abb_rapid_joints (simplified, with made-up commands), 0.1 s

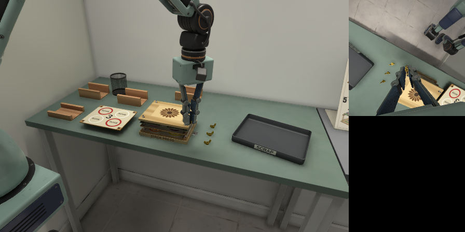R joints 35 28 7 102 -4 51 -76, 455 -239 120, 0 1 -100, -77 64 0, 11. Torso joints 302. Base. Camera -114 -443 478, 79 35 -51, 41 -91 1
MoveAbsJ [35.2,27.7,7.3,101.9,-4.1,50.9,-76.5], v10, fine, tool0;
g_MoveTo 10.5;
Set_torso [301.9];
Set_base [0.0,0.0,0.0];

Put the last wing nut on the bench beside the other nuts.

MoveAbsJ [39.5,30.6,8.4,98.7,-5.8,51.0,-87.9], v300, fine, tool0;
g_MoveTo 0.0;
Set_base [-0.1,0.0,0.0];
